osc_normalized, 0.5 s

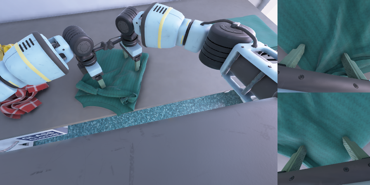R 604 -60 772, -1 0 -100, 92 40 -1, 90. L 540 109 773, 1 0 -100, -92 -38 -1, 90. Base. Head -12 63. Camera 188 -13 1252, 44 -9 -89, -20 -98 0

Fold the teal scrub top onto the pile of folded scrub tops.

[0.086, 0.044, 0.002, 0.003, -0.011, 0.348, -0.64, -0.140, -0.068, 0.000, 0.000, 0.010, 0.351, -0.64, 0.000, 0.000, 0.000, 0.000, 0.000]
